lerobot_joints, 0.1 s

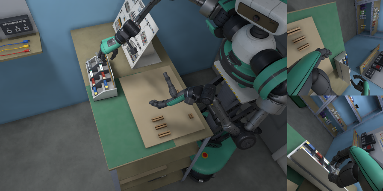R joints 117 48 -117 91 66 -60 46, 623 -274 1052, 6 -25 -97, 100 2 5, 20, tips 15 30 124, 24 65 125, 6 64 125, -10 40 66, -21 39 59. L joints 24 15 -16 132 36 -84 144, 482 22 1118, 47 -89 1, -43 -21 88, 96, tips 15 29 114, 21 -122 113, 4 -123 114, -13 -123 111, -29 -119 90. Torso joints 291. Base. Camera 757 561 1926, -21 -53 -82, -94 34 3
{"right_j1.pos": 117.3, "right_j2.pos": 48.3, "right_j3.pos": -116.5, "right_j4.pos": 91.3, "right_j5.pos": 65.9, "right_j6.pos": -59.7, "right_j7.pos": 46.4, "right_grip.pos": 21, "right_thumb_x.pos": 15.5, "right_thumb_y.pos": 29.6, "right_thumb_z.pos": 124.5, "right_index_x.pos": 24.2, "right_index_y.pos": 64.6, "right_index_z.pos": 125.4, "right_middle_x.pos": 6.1, "right_middle_y.pos": 64.0, "right_middle_z.pos": 124.9, "right_ring_x.pos": -10.1, "right_ring_y.pos": 40.0, "right_ring_z.pos": 65.6, "right_little_x.pos": -21.2, "right_little_y.pos": 39.3, "right_little_z.pos": 58.8, "left_j1.pos": 24.1, "left_j2.pos": 15.1, "left_j3.pos": -16.4, "left_j4.pos": 132.2, "left_j5.pos": 36.4, "left_j6.pos": -84.2, "left_j7.pos": 143.6, "left_grip.pos": 100, "left_thumb_x.pos": 14.7, "left_thumb_y.pos": 28.9, "left_thumb_z.pos": 113.5, "left_index_x.pos": 21.2, "left_index_y.pos": -122.2, "left_index_z.pos": 113.4, "left_middle_x.pos": 3.9, "left_middle_y.pos": -123.0, "left_middle_z.pos": 114.4, "left_ring_x.pos": -12.5, "left_ring_y.pos": -123.3, "left_ring_z.pos": 111.0, "left_little_x.pos": -29.0, "left_little_y.pos": -119.2, "left_little_z.pos": 90.2, "t1.pos": 290.9, "forward.pos": 0.0, "left.pos": 0.0, "turn_left.pos": 0.0}

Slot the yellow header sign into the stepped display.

{"right_j1.pos": 119.8, "right_j2.pos": 51.2, "right_j3.pos": -114.9, "right_j4.pos": 89.2, "right_j5.pos": 69.8, "right_j6.pos": -61.0, "right_j7.pos": 39.1, "right_grip.pos": 20, "right_thumb_x.pos": 15.5, "right_thumb_y.pos": 29.5, "right_thumb_z.pos": 124.5, "right_index_x.pos": 24.2, "right_index_y.pos": 64.6, "right_index_z.pos": 125.4, "right_middle_x.pos": 6.1, "right_middle_y.pos": 64.1, "right_middle_z.pos": 124.9, "right_ring_x.pos": -10.2, "right_ring_y.pos": 39.8, "right_ring_z.pos": 65.0, "right_little_x.pos": -20.8, "right_little_y.pos": 39.3, "right_little_z.pos": 59.2, "left_j1.pos": 24.0, "left_j2.pos": 15.1, "left_j3.pos": -16.6, "left_j4.pos": 132.1, "left_j5.pos": 36.3, "left_j6.pos": -84.1, "left_j7.pos": 143.6, "left_grip.pos": 100, "left_thumb_x.pos": 14.2, "left_thumb_y.pos": 29.3, "left_thumb_z.pos": 113.3, "left_index_x.pos": 21.1, "left_index_y.pos": -123.0, "left_index_z.pos": 112.6, "left_middle_x.pos": 4.0, "left_middle_y.pos": -122.6, "left_middle_z.pos": 114.5, "left_ring_x.pos": -12.4, "left_ring_y.pos": -122.7, "left_ring_z.pos": 111.4, "left_little_x.pos": -28.9, "left_little_y.pos": -118.9, "left_little_z.pos": 90.4, "t1.pos": 291.4, "forward.pos": 0.0, "left.pos": 0.2, "turn_left.pos": 0.0}
